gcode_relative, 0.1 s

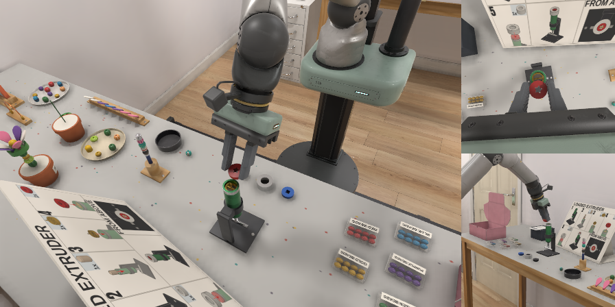R 680 -5 204, 43 -4 -90, -10 -100 0, 30. Camera 946 191 611, -53 -41 -74, -52 85 -9

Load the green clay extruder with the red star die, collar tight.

G91 G1 X4.1 Y-0.6 Z-0.2 A0.0 B0.0 C0.0 S24.0
